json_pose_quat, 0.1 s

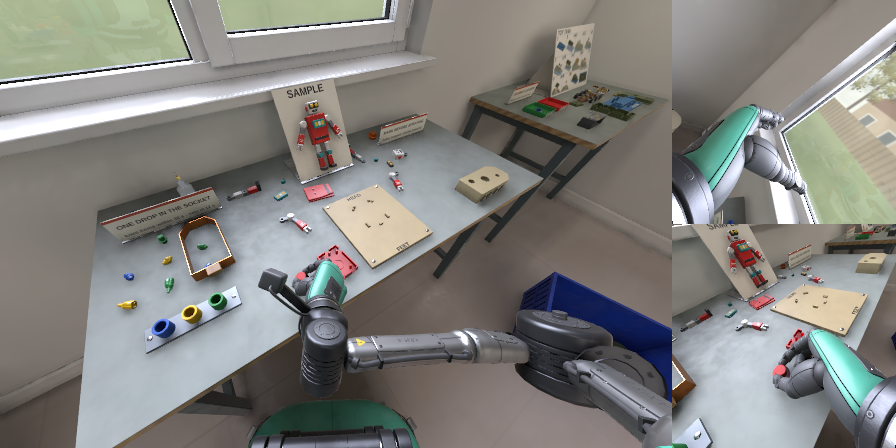R 411 54 28, 43 54 -72, 78 -63 0, 5, tips 15 32 124, 16 61 126, 6 43 71, -10 40 63, -21 39 56. L 396 397 528, 85 53 -2, 53 -85 -4, 96, tips 15 12 123, 21 -106 124, 4 -106 125, -13 -107 122, -28 -104 102. Base. Head -2 36. Camera 183 -3 456, 66 -3 -75, -4 -100 1
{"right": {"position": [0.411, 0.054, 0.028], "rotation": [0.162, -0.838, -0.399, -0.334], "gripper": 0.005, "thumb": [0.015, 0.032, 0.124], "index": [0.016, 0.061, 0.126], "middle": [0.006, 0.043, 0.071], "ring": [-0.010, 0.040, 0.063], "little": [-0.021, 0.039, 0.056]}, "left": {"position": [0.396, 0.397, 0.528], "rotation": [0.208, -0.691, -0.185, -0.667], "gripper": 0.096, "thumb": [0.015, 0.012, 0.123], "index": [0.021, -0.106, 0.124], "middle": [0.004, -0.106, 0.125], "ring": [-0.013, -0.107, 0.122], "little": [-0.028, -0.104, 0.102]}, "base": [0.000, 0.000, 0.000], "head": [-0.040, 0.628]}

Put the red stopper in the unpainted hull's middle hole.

{"right": {"position": [0.415, 0.050, 0.062], "gripper": 0.000, "thumb": [0.016, 0.044, 0.121], "index": [0.018, 0.049, 0.122], "middle": [0.006, 0.043, 0.069], "ring": [-0.010, 0.040, 0.061], "little": [-0.020, 0.040, 0.055]}}
